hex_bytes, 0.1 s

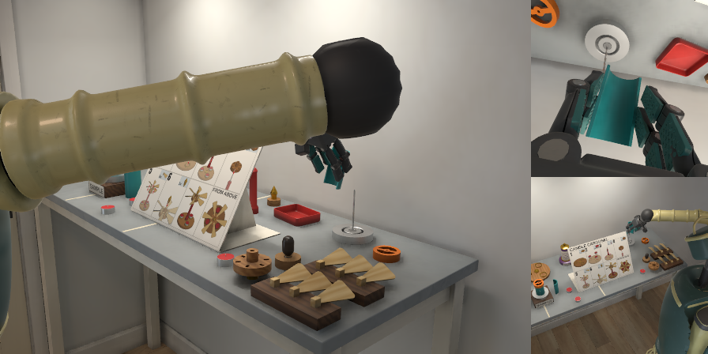R 156 269 1201, 37 81 46, -64 -13 75, 50. Camera 1317, 0 24 97, 100 0 0

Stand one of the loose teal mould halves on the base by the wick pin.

7867B084880677574AA16
